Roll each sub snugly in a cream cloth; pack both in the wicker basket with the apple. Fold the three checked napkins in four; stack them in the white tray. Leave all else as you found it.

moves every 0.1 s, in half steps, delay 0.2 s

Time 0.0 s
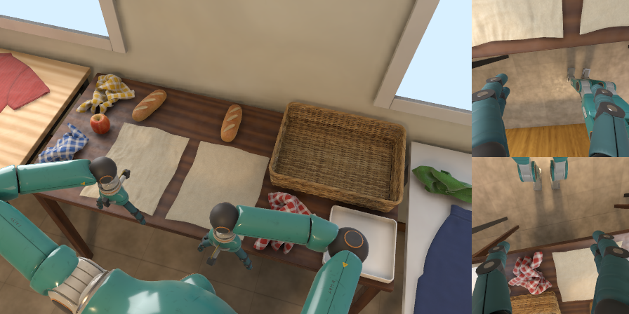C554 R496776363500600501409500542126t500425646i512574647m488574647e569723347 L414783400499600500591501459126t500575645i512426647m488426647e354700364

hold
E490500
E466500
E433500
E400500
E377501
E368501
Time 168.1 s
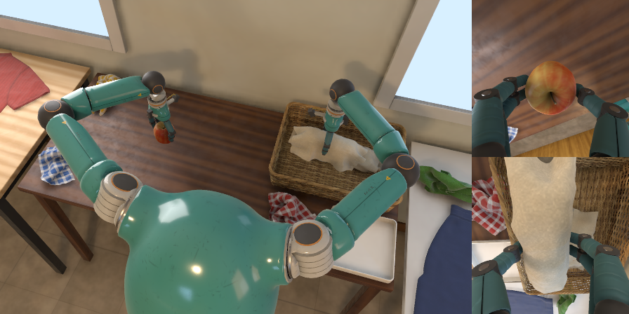C554 R580770465500600500527500596063t500452645i512531647m488532647e607714395 L438780480500600500567500426066t500543645i512460647m488461646e378714437

R581536508504500499500
R567542507504500499500
R548546505505500497500
R527550501
R512552498e501518496
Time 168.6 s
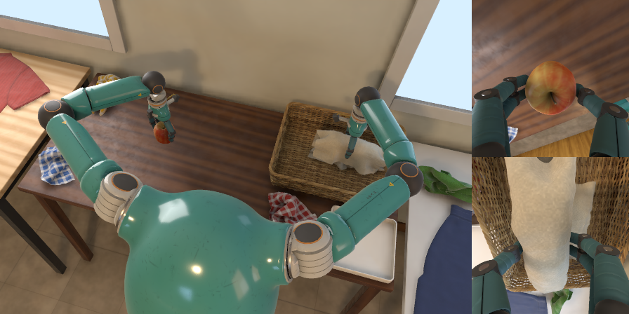C554 R603779468501600504528496596063t500452645i512531647m488532647e610718391 L438780480500600500567500426066t500543645i512460647m488461646e378714437

R502554500502500500500e500518498
R502556500504500499500
R501554496
R499544496
R496536491502500500500
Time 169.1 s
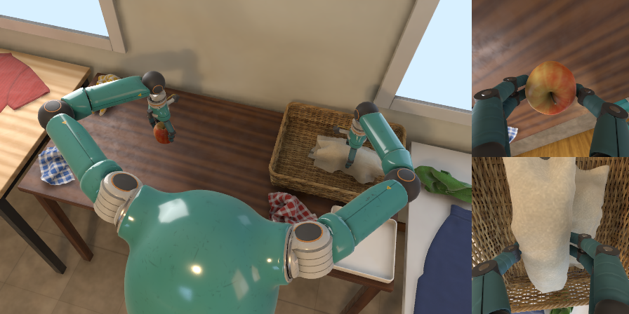C554 R606793468502600506527494596063t500452645i512531647m488532647e611724390 L438780480500600500567500426066t500543645i512460647m488461646e378714437

R495532485
R494528479502498500500
R493526475
R493526473
R493524475
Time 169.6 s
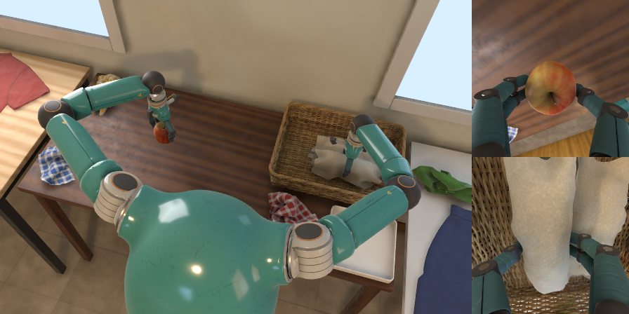C554 R605804464503600508527492596063t500452645i512531647m488532647e612729388 L438780480500600500567500426066t500543645i512460647m488461646e378714437

R493522477
R493518477
R493518475500500502500
R493516477
R496514478
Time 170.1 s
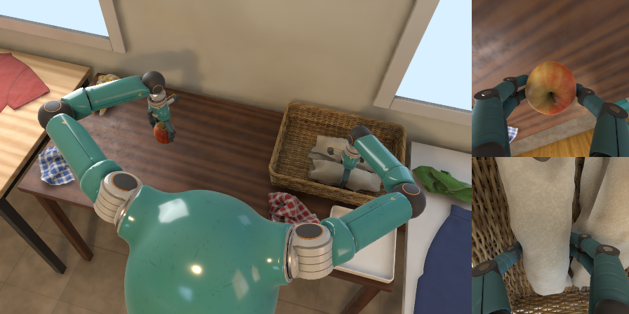C554 R603810458503600508527492596063t500452645i512531647m488532647e615731383 L438780480500600500567500426066t500543645i512460647m488461646e378714437

R495508485
R496504493t500502500i500499499m500499499
Rt500506500i500496499m500496499
Rt500509500i500494499m500494499
hold
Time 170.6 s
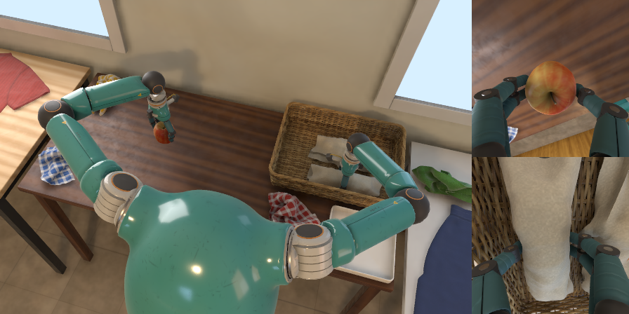C554 R602812454502600508527492596063t500452645i512532647m488532647e616732379 L438780480500600500567500426066t500543645i512460647m488461646e378714437

hold
hold
Rt500508500i500495499m500495499
R500500498498500500500t500502501i500504501m500504501
R500500498496500501500t500494501i500518501m500518501
R500500498494500501500t500489500i500525500m500525500
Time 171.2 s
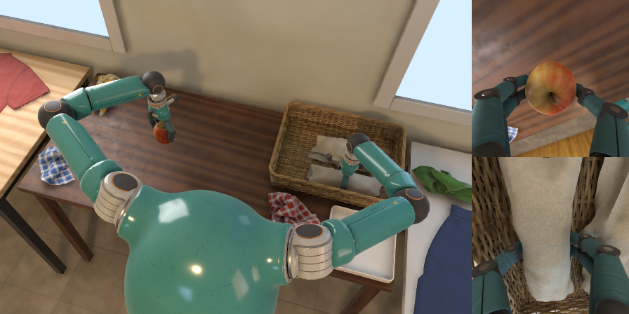C554 R602812454502600508527492596063t500452645i512532647m488532647e616732379 L438780480500600500567500426066t500543645i512460647m488461646e378714437

R500500498494500501500t500489499i500522499
R500500498496500501500t500493499
R500500500496500501500i500505499m500505499
R500500500496502501500
R500500500494500501500
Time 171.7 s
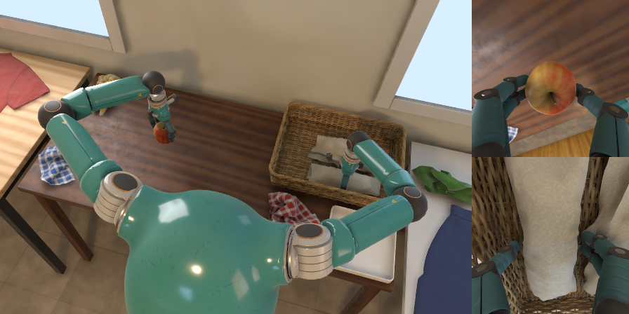C554 R602813453501600504527496596098t500442645i512557647m488557647e616732381 L438780480500600500567500426066t500543645i512460647m488461646e378714437

R500500498
R500500498498500500500e499492504
hold
hold
hold
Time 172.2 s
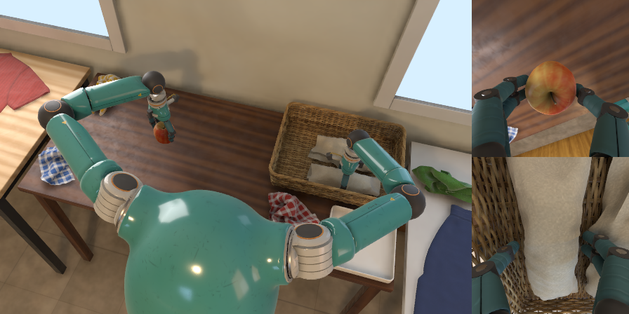C554 R602813453500600500527500596100t500441645i512558647m488558647e615732382 L438780480500600500567500426066t500543645i512460647m488461646e378714437

hold
R500492500
R500484500
R500472502
R500466502
R500462502
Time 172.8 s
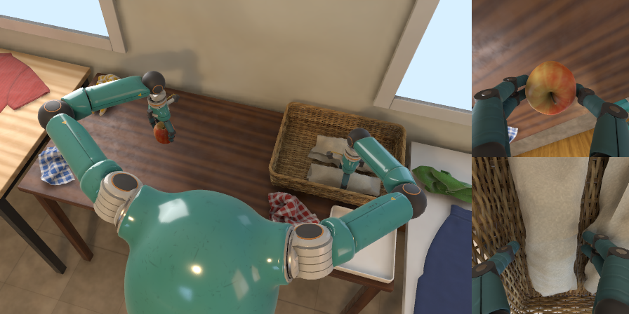C554 R602810453500600500527500596100t500441645i512558647m488558647e615731382 L438780480500600500567500426066t500543645i512460647m488461646e378714437

R500464500
R500462502
R501460504502500500500
R503456514506502499500
R503454524508502498500
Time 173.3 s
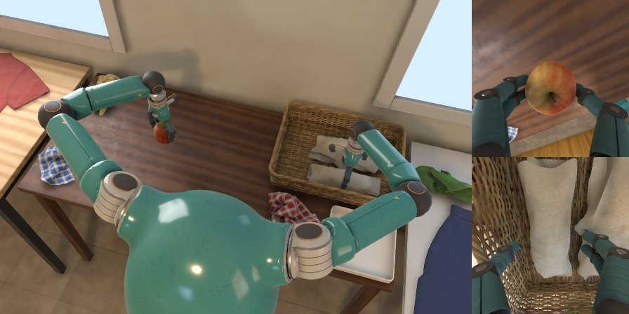C554 R602800453500600501527499596100t500441645i512558647m488558647e616726381 L438780480500600500567500426066t500543645i512460647m488461646e378714437

R505460536510502498500
R506470542509502496500
R507484546511502496500
R508494549514502497500
R510502553514502497500
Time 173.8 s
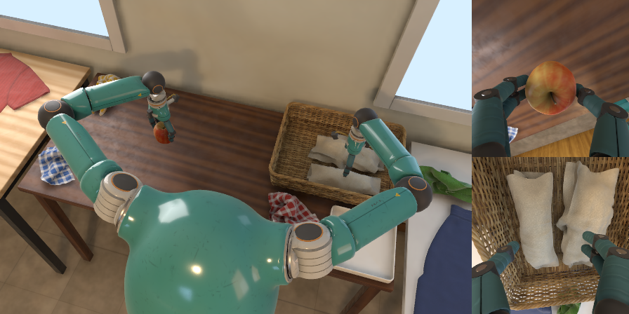C554 R603790461503600508529491595100t500441645i512558647m488558647e615722383 L438780480500600500567500426066t500543645i512460647m488461646e378714437

R511500557512502498500e480502531
R510500551509502496500
R508498539507500496500
R504502520
R504500507504500499500
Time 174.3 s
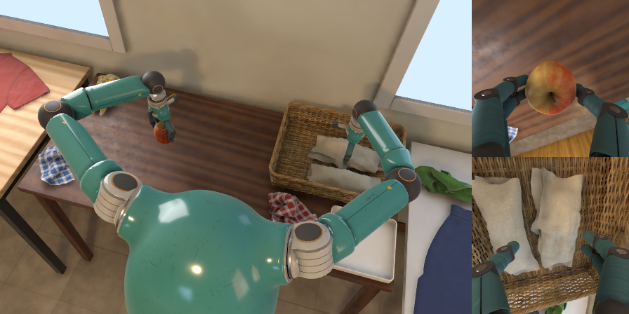C554 R606790475505598518530481593100t500441645i512558647m488558647e611723390 L438780480500600500567500426066t500543645i512460647m488461646e378714437

hold
hold
R500500500498500500500 L518496498500504500500
R502502502 L540492496502508498500
R507502505498500500500 L566488493503510495500
